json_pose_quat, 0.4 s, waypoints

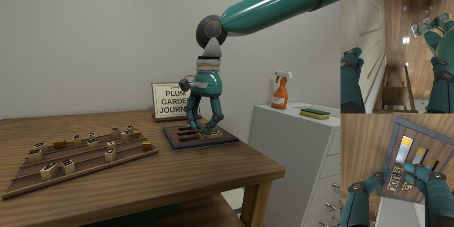R 373 -405 55, 4 1 -100, 98 -17 4, 24, tips 0 -21 145, 12 19 146, -12 22 147. L 193 339 275, 1 0 -100, -50 -87 -1, 126, tips 0 75 145, 12 -74 147, -12 -74 147. Base. Head -46 16. Camera 169 -67 200, 67 -69 -27, -72 -70 0
{"right": {"position": [0.373, -0.405, 0.055], "rotation": [0.010, 0.766, 0.643, 0.017], "gripper": 0.024, "thumb": [0.000, -0.021, 0.145], "index": [0.012, 0.019, 0.146], "middle": [-0.012, 0.022, 0.147]}, "left": {"position": [0.193, 0.339, 0.275], "rotation": [0.003, -0.966, 0.260, -0.003], "gripper": 0.126, "thumb": [0.000, 0.075, 0.145], "index": [0.012, -0.074, 0.147], "middle": [-0.012, -0.074, 0.147]}, "base": [0.000, 0.000, 0.000], "head": [-0.799, 0.276]}

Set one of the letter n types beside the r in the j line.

{"right": {"position": [0.453, -0.279, 0.079], "rotation": [0.009, 0.621, 0.783, 0.012], "gripper": 0.026, "thumb": [0.000, -0.022, 0.145], "index": [0.012, 0.021, 0.147], "middle": [-0.012, 0.021, 0.147]}, "left": {"position": [0.194, 0.339, 0.275]}}
